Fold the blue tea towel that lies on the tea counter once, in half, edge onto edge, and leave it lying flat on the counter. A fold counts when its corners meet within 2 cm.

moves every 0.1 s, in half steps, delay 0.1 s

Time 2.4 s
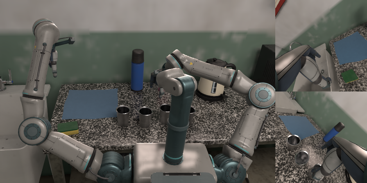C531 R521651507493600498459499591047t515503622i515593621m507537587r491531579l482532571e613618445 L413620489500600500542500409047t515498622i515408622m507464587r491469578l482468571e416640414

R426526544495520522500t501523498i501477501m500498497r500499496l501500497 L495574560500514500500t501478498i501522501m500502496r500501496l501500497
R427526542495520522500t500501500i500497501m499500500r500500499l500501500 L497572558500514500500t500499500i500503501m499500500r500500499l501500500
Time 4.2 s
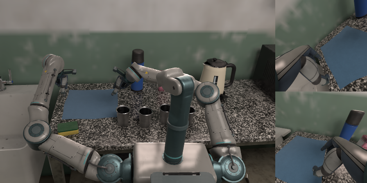C531 R471668535447585500502502600035t515510622i515585623m507536587r491532578l482533570e573631466 L409668528500600499511499401035t515490622i515415623m507464587r492469578l482468570e413655425

R498536534 L498536534
R496552548500502500500 L496550548
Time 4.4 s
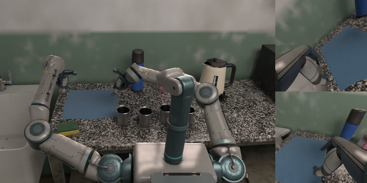C531 R471671538447585500502502600035t515510622i515585623m507536587r491532578l482533570e572633467 L410670530500600499511499401035t515490622i515415623m507464587r492469578l482468570e413655426

R496560554 L495558556
R498560554 L495560556
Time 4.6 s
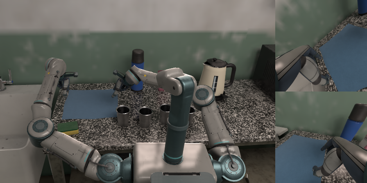C531 R471677543447585500503502600035t515510622i515585623m507536587r491532578l482533570e569637469 L409677536500600498511498401035t515490622i515415623m507464587r492469578l482468570e414655429

R498558554 L496558554
R498558554 L496558554
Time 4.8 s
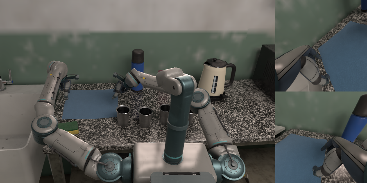C531 R470683549447585500503502600035t515510622i515585623m507536587r491532578l482533570e567642472 L409683542501600498511498401035t515490622i515415623m507464587r492469578l482468570e416655434

R497552544 L497552544
R497542528 L498542530
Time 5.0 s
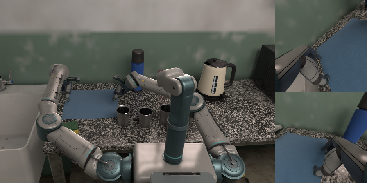C531 R470690555447585500503502600035t515510622i515585623m507536587r491532578l482533570e563649473 L408690547501600498511498401035t515490622i515415623m507464587r492469578l482468570e418655438

R498530514 L498532514e503516510
R500526504 L500526504
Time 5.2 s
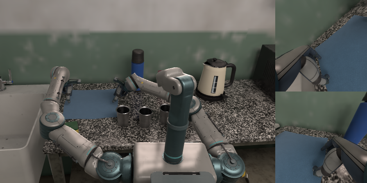C531 R470694557447585500503502600035t515510622i515585623m507536587r491532578l482533570e560653474 L408694550501600498511498401035t515490622i515415623m507464587r492469578l482468570e420656441

R500522500 L498520500
R500518500 L500516500
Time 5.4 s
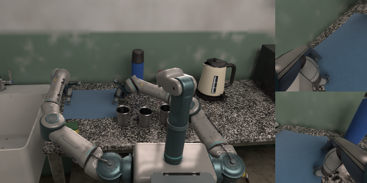C531 R470697558447585500503502600035t515510622i515585623m507536587r491532578l482533570e560655474 L408696550500600499511498401035t515490622i515415623m507464587r492469578l482468570e420658442

R502510500 L500512498
hold
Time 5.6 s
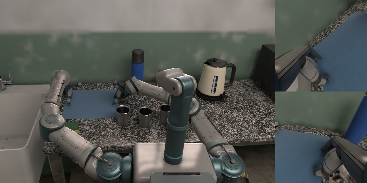C531 R470698558447585500503502600035t515510622i515585623m507536587r491532578l482533570e560656474 L408698550500600499511499401035t515490622i515415623m507464587r492469578l482468570e419659442

L500502502
hold
